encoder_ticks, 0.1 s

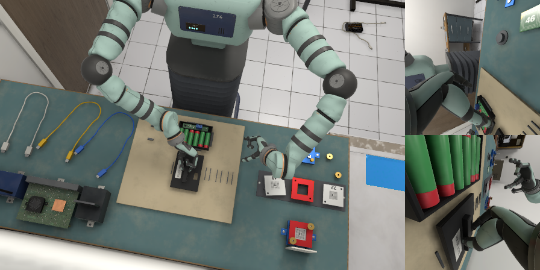R joints 91 33 -115 97 -1 -38 68, 530 8 32, 73 -1 -68, 2 100 0, 5, tips 13 25 104, 13 48 106, 6 37 59. L joints 90 61 -109 81 -53 94 -33, 438 205 98, 5 -67 -74, 100 -1 7, 50, tips 12 3 105, 12 -82 105, 6 -37 62. Torso joints 266. Base. Camera 842 96 1200, -36 -4 -93, -17 99 2
3081,2428,739,3156,2041,1616,2817,5,13,25,104,13,48,106,6,37,59,3069,2740,803,2969,1439,3118,1675,50,12,3,105,12,-82,105,6,-37,62,266,0,0,2048

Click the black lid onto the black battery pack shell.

3133,2458,728,3200,2042,1650,2816,0,14,39,100,15,35,101,5,37,57,3070,2741,803,2971,1439,3117,1676,50,12,3,105,12,-82,105,6,-37,62,265,0,0,2048
